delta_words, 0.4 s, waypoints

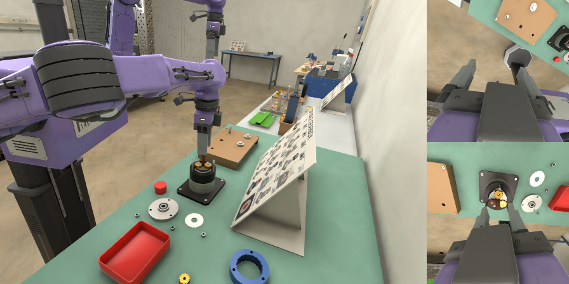R -7 327 594, 0 100 0, -18 0 -98, 44. L 4 104 1008, 0 100 0, -17 0 -99, 94. Base. Camera 488, 3 46 89, 100 -7 0

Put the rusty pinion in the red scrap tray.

R down 20 away 1 close 12 L right 0 B500500500
